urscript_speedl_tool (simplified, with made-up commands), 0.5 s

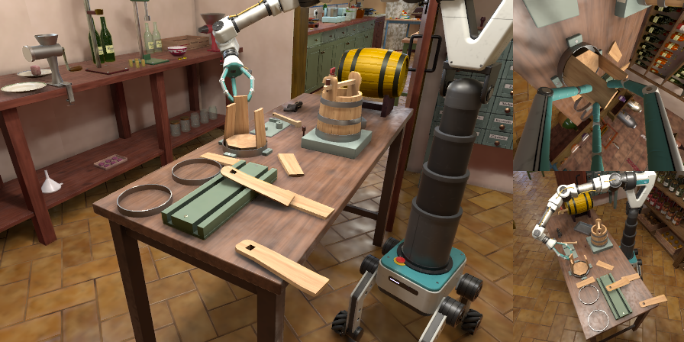R -61 365 1289, 19 58 -80, 12 -82 -56, 40, tips 0 -21 197, 27 10 199, -27 10 199. Base. Camera 517, 0 45 89, 100 0 0

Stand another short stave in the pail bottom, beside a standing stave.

speedl(in_tool([-0.004, -0.024, 0.018, 0.16, -0.01, -0.01]), a=5)
rq_move(218)
set_thumb([0.000, -0.005, 0.000])
set_index([0.005, 0.003, 0.000])
set_middle([-0.004, 0.003, 0.000])
set_base([0.000, 0.000, 0.000])
